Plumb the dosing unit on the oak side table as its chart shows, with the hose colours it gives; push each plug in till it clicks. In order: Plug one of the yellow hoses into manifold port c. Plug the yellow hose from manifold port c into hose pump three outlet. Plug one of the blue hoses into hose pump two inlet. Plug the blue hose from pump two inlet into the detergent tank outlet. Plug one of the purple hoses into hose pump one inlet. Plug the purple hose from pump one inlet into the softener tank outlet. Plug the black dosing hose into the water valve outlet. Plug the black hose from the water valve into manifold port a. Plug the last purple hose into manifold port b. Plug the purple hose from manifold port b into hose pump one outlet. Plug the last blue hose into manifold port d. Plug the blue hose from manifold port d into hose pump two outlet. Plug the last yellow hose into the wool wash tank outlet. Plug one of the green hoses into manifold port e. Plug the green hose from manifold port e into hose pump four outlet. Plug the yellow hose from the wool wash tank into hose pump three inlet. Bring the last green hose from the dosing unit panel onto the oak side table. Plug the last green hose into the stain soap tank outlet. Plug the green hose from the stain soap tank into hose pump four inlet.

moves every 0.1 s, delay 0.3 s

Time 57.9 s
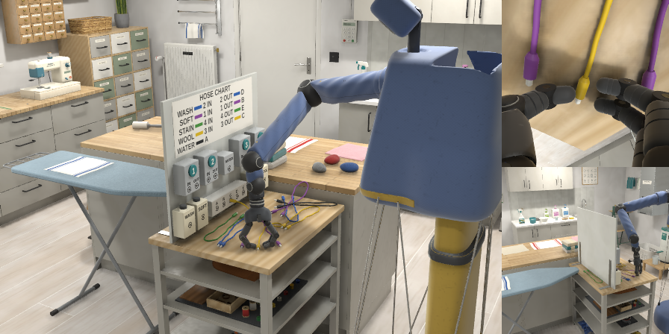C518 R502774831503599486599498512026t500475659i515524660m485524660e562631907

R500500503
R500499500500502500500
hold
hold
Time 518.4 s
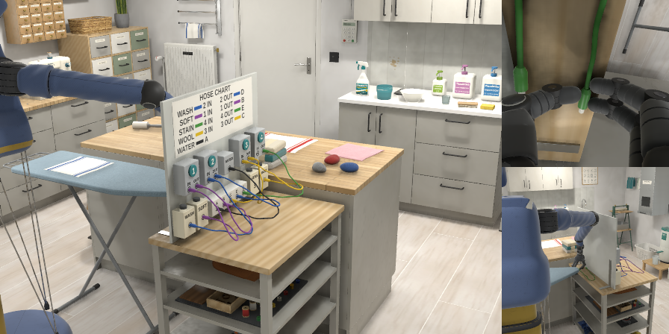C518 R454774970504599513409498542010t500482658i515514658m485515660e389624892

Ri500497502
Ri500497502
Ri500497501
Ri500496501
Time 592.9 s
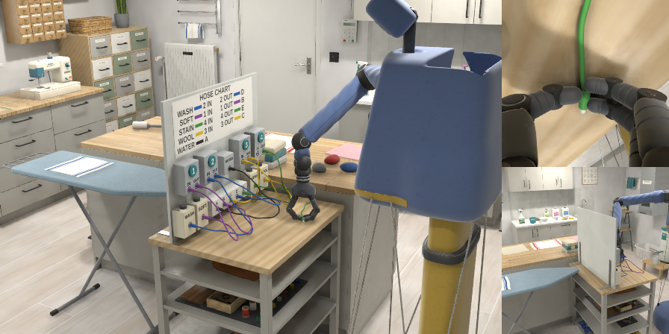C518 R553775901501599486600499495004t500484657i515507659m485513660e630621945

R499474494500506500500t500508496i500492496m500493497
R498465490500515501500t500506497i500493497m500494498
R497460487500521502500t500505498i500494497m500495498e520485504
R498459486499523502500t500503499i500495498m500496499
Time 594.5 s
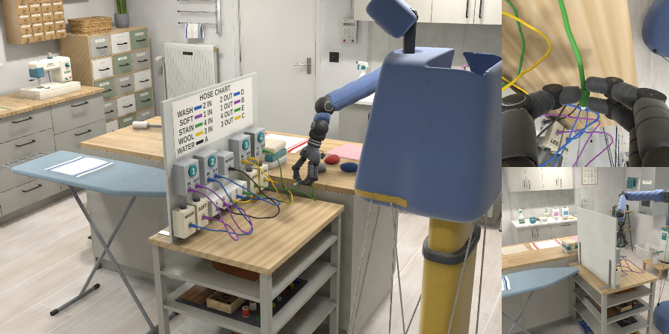C518 R549728903464592489545507411005t500483659i515508662m485513661e676607946

R489473532500524499500i500491495
R486474538502525496500t500509496m500492496
R484476541502524493500
R482478544503523492500t500510495i500490494m500491496e458483506
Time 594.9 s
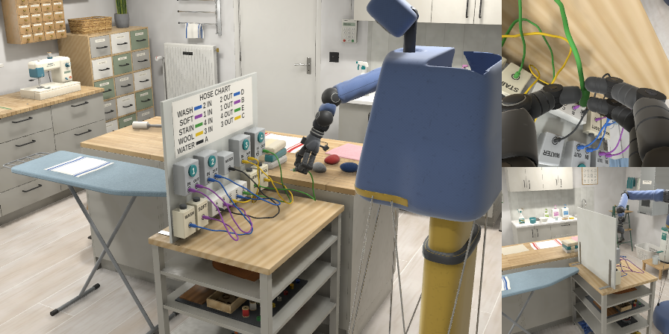C518 R546716914457590501510506401005t500484659i515508662m485513661e681605945

R482479545504522491500e450481506
R482478545504522490500e448482504
R480484544503521489500e442486502
R477495543504517489500e435485499
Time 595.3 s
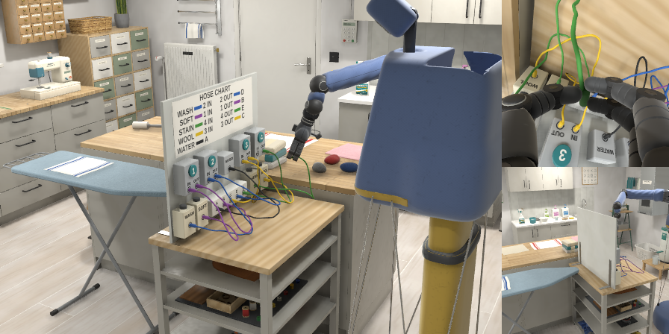C518 R540707933467593516476509403004t500484659i515508662m485514661e665599947

R473510538504511489500e431484496
R470521532503505489500e434494494
R471526525503501492500e442504493
R474526518502499495500
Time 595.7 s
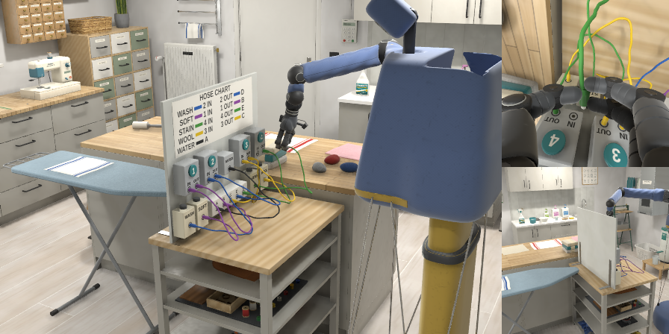C518 R531703952486596526453517413004t500484659i515508662m485513661e641592947

R479519514
R483514510501499499500
R489509505
hold
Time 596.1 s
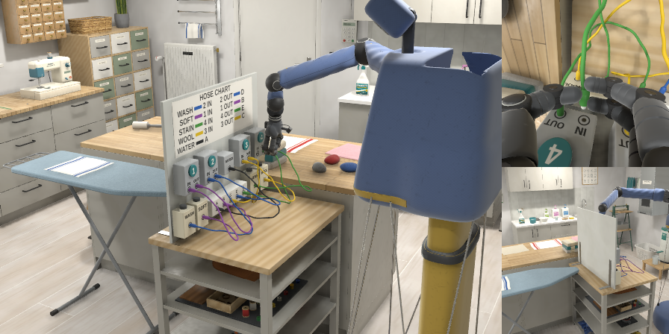C518 R519714963497596528453523415004t500484659i515507662m485513661e622594944

R499499499
Rt500508496i500492495m500493496
R501499499501500500500
hold
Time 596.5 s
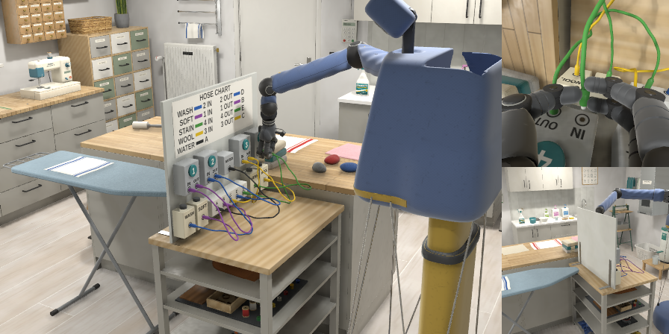C518 R515717965497596528453524415004t500484659i515507662m485513661e618596943

hold
hold
hold
hold
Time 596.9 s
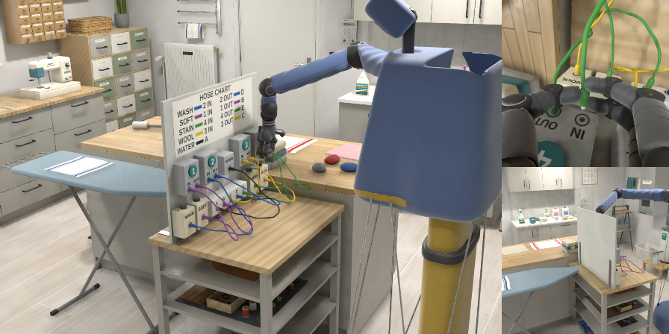C518 R515717966497596529453524415004t500484659i515507662m485513661e618596943

hold
hold
hold
hold
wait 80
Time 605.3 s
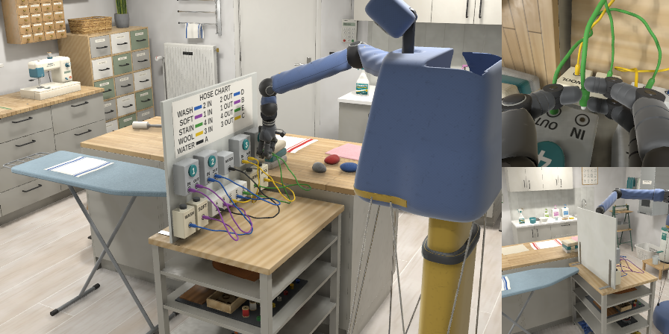C518 R515717966497596529453524415004t500484659i515507662m485513661e618596943

hold
hold
hold
hold
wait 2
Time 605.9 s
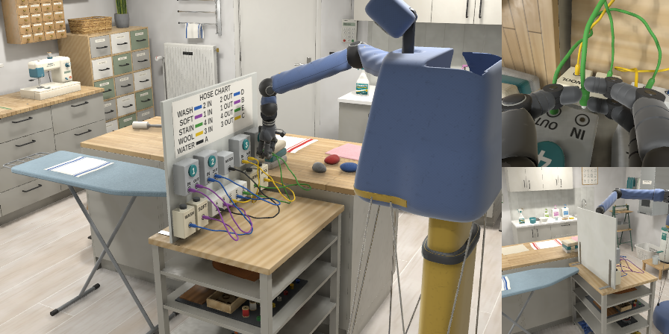C518 R515717966497596529453524415004t500484659i515507662m485513661e618596943

hold
hold
hold
hold
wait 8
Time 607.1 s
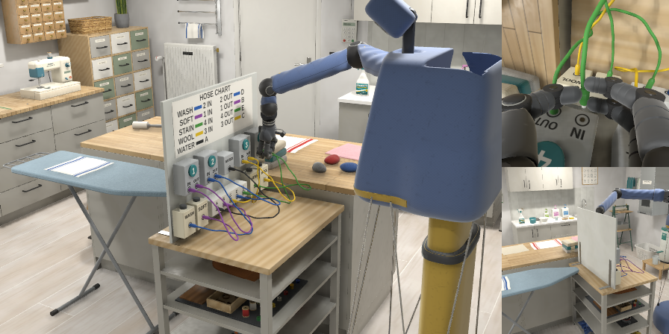C518 R515717966497596529453524415004t500484659i515507662m485513661e618596943

hold
hold
R508491494496500502500
R516484490492500503500
R526478486488499505500m500492496
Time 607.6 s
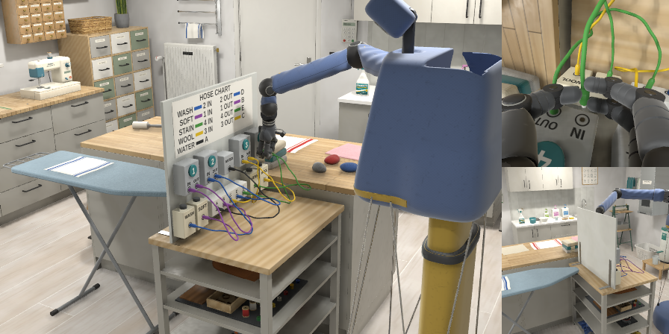C518 R515717966497596529453524415004t500484659i515507662m485513661e618596943

R530476482486497506500t500509495i500491495e553498508
R530480479488491504500t500510494i500491494m500491495e546496505
R525487477492486502500i500490494m500490495
R519494477496483501500
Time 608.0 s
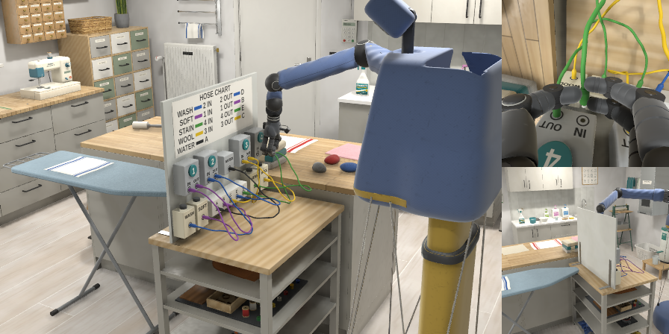C518 R522711961492598517453511412004t500484659i515507662m485513661e636594947

R516497479498482500500
R516501477499481499500
R517504474499481499500
R517509469499482500500
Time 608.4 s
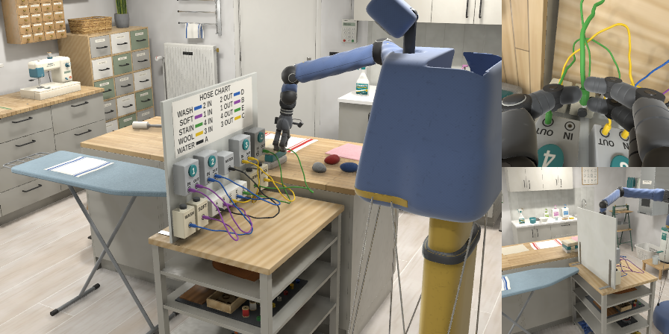C518 R532707952486599505472501404004t500484659i515507662m485513661e649594947

R516514465499482500500e509505500
R515519462499482500500
R514521460500482500500i500491494m500491495
R514522459500482500500t500511494i500490494m500490495
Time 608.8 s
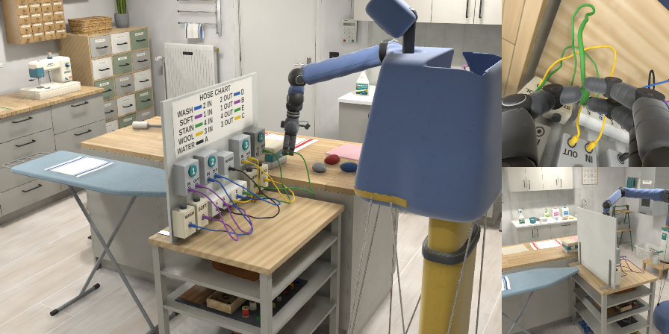C518 R538710943486599501496501400004t500484659i515507662m485513661e654595948

R515521459499482500500
R515521459499482500500t500510494i500491494m500491495e500508500
R514522460499482500500t500511494i500490494m500490495
R512525463500482500500
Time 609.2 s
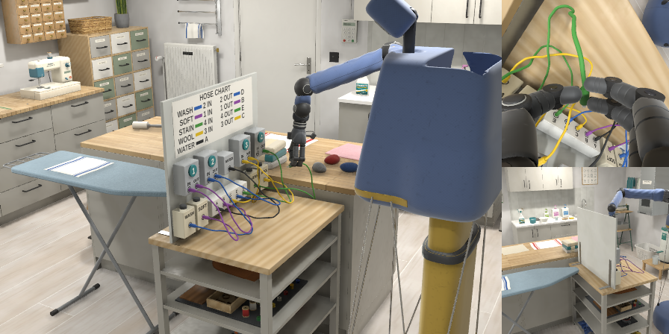C518 R545720924487599497527501404004t500484659i515507662m485513661e656599948

R510529467500482500500t500509495i500492495m500491496
R505533473499481500500t500510494i500491494m500491495
R503537479499482500500t500511494m500490495e483517499
R500542483500482500500e479517499
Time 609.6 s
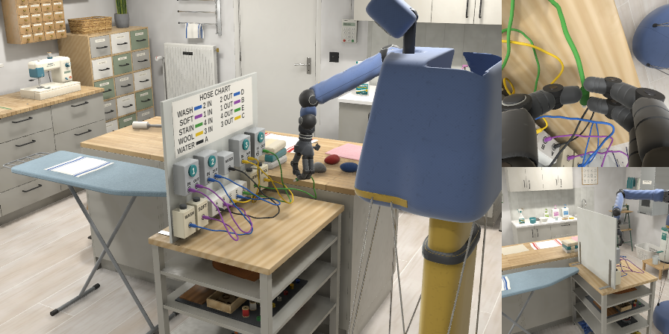C518 R551731908488599494552501414004t500484659i515507662m485513661e652603948

R499543485500482500500e478520498
R498544486500482500500e478520498
R498543487500483501500e480522497
R499537490500488501500e485520497
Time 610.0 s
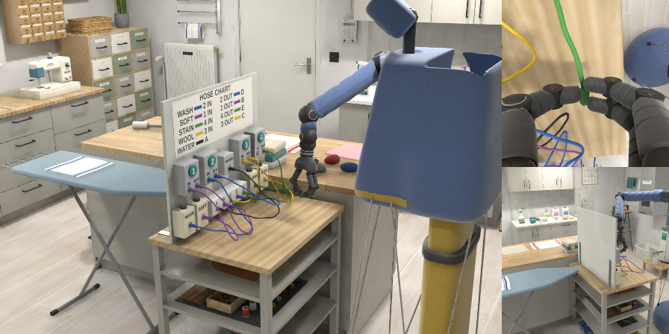C518 R551749900491599490573500432003t500484659i515507661m485513661e642611947

R500531494500493501500e489517497
R500524497500497501500
R501518498
R500508499
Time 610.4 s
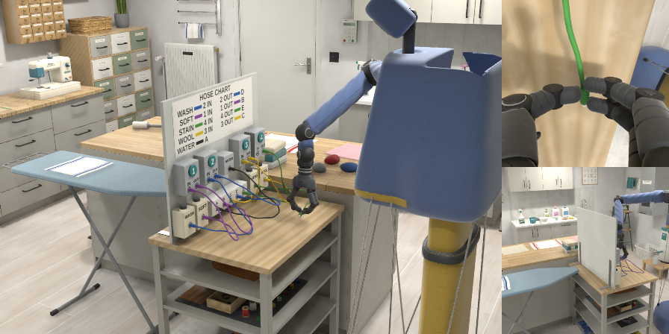C518 R551765896494599488585499448004t500484659i515507661m485513661e635617946

R501502499
hold
R500501498
R500499499500500500500
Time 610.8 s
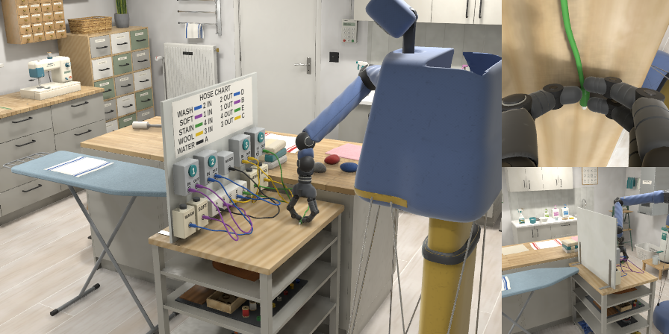C518 R551773895493599488587500451004t500484659i515507661m485514661e633622945

hold
hold
hold
hold
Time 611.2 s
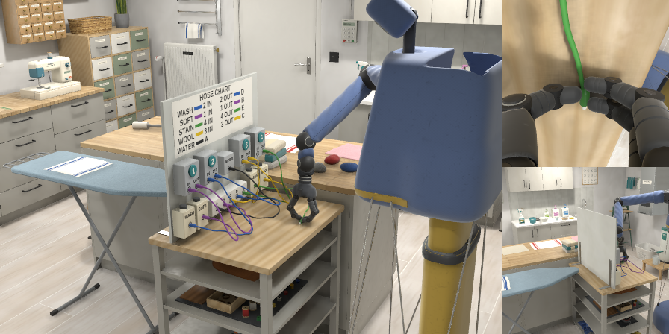C518 R551773896493599487587500451004t500484659i515507662m485514661e633622945

R500498499500500500500
hold
hold
hold
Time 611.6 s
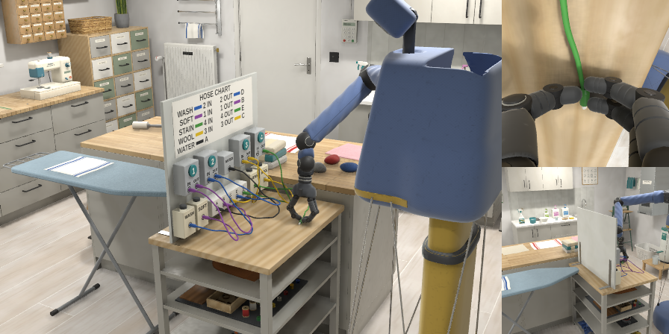C518 R551773896493599487587500451004t500484659i515507662m485514661e633622945

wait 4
Rm500490495
Rt500503497i500499496m500497496
Rt500491500i500514498m500511498
Rt500481501i500525499m500519499
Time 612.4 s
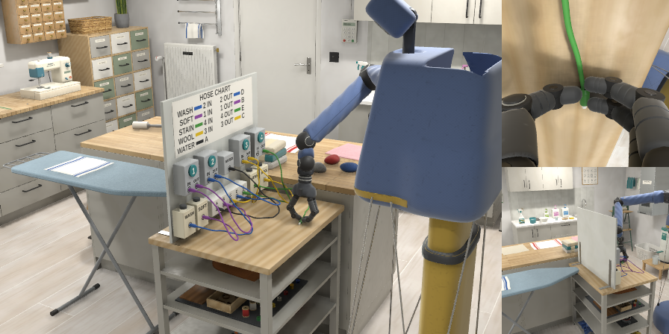C518 R551773896493599487587500451004t500484659i515507662m485514661e633622945

Rt500479503i500525499m500521500
Rt500486502i500517500m500513501
Rt500495501
Rt500499500i500502500m500501500
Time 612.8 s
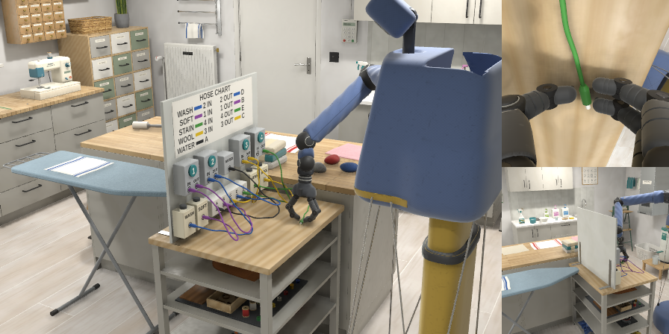C518 R551773896493599487587500451037t500469660i515528661m485529660e633622945

Rt500500499
Rt500501498
hold
hold
R500490498501500500500t500504500i500495500m500495500
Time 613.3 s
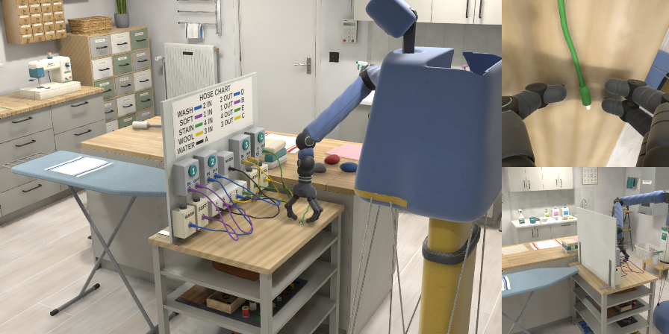C518 R551773896493599487587500451048t500464659i515535660m485534660e633622945

R501480498t500504500
R501471498m500496500
R500466498t500502500i500499500m500499500
R500469499i500499500
R500477499500500499500e502488501
